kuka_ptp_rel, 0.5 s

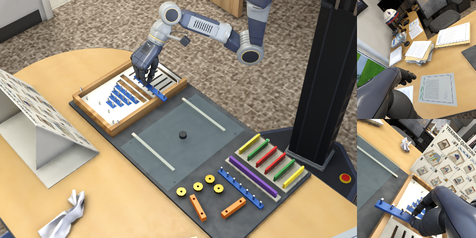R joints 87 9 -30 108 33 -84 -39, 353 -467 93, 9 -2 -100, 98 -20 9, 0, tips 15 39 124, 16 55 126, 6 45 65, -10 41 58, -21 41 52. L joints 74 82 -32 115 83 -115 29, 371 334 413, 0 0 -100, -100 0 0, 96, tips 15 12 123, 21 -106 124, 4 -106 125, -13 -107 122, -28 -104 102. Torso joints 554. Base. Camera 1179 297 1189, -52 -40 -76, -58 82 -4

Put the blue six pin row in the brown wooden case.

R: PTP_REL {A1 2.39, A2 0.93, A3 3.72, A4 -6.30, A5 9.63, A6 5.93, A7 -6.79}
